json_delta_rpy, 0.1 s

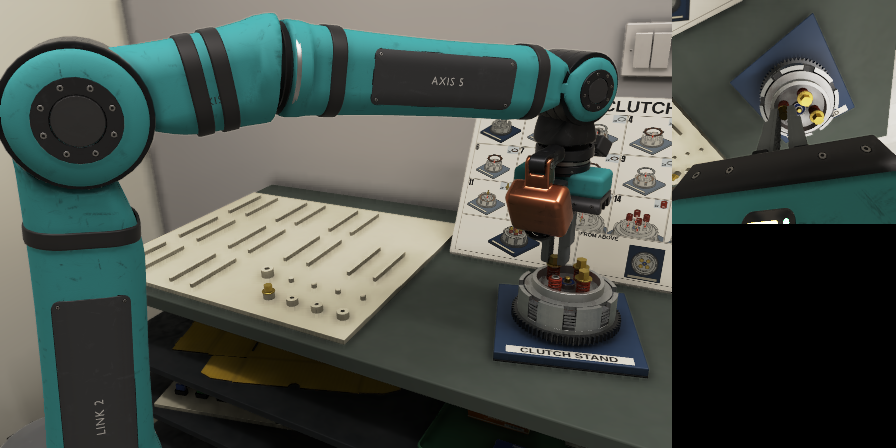R 475 -454 967, 0 0 -100, -31 -95 0, 11. Camera -292 -443 1312, 86 35 -37, 35 -94 -6

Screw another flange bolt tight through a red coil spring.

{"arm": {"position": {"x": -0.9, "y": -0.5, "z": -0.1}, "rotation": {"roll": 0.0, "pitch": 0.0, "yaw": -0.6}, "grip": 0.00}}
